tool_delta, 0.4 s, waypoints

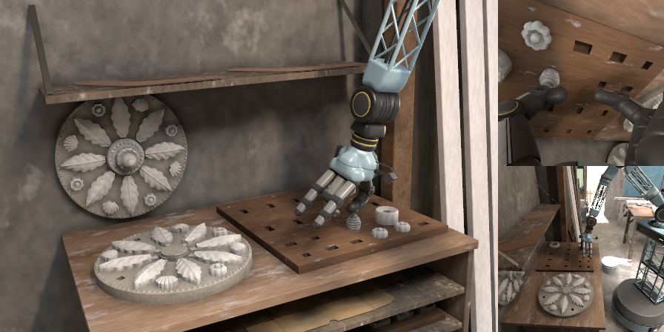R 206 462 1212, -24 96 13, -75 -10 -65, 39, tips 0 -32 158, 30 125 157, 0 30 160, -30 125 157. Base. Camera 541, -1 27 96, 100 5 0

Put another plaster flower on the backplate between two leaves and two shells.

R578372486495501481501t500500500i500500500m500500500r500501500 B500500500
